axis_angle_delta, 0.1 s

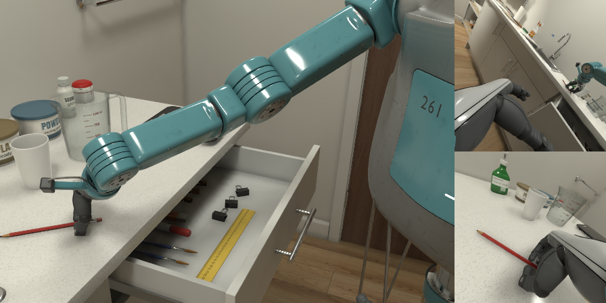R 642 -309 137, 28 -2 -96, -6 -100 0, 5, tips 18 31 106, 18 59 108, 6 43 74. L 322 53 129, 14 -98 -16, -95 -18 27, 96, tips 15 12 123, 21 -106 124, 4 -106 125. Camera 643 434 650, -33 -83 -46, -93 37 1

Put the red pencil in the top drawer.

right position: -0.1 -0.1 -0.3; rotation: -0.36 0.90 -0.24 0.3; gripper: 0.0; thumb: 0.0 0.4 0.1; index: 0.0 -0.4 0.0; middle: 0.0 0.0 0.0
left position: 0.0 0.0 0.0
